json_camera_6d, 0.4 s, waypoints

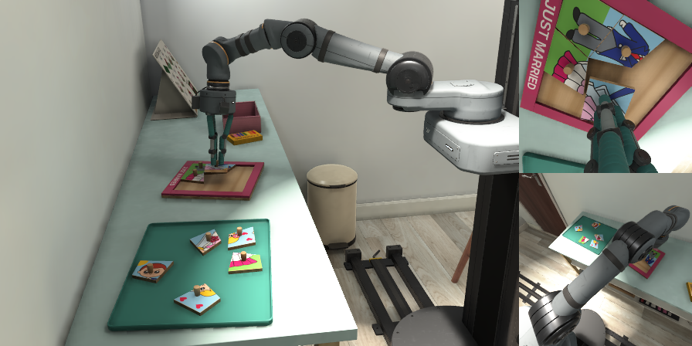R -123 -36 1524, -4 98 22, 52 -16 84, 11. Base. Camera 614, -5 -92 -38
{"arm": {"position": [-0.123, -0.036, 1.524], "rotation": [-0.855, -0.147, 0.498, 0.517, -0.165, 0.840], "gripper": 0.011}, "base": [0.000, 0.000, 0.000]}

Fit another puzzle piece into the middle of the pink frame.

{"arm": {"position": [-0.125, -0.025, 1.543], "rotation": [-0.861, -0.149, 0.486, 0.507, -0.166, 0.846], "gripper": 0.000}, "base": [0.000, 0.000, 0.000]}
